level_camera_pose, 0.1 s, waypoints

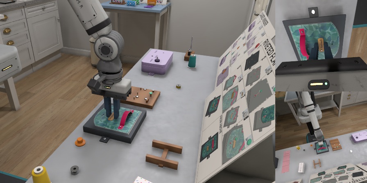R -71 435 625, 1 100 0, -94 0 33, 15. Camera 472, 1 49 87, 100 -2 0
R482609406501600500406500533015

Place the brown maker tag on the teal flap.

R482609406501600500406500534022
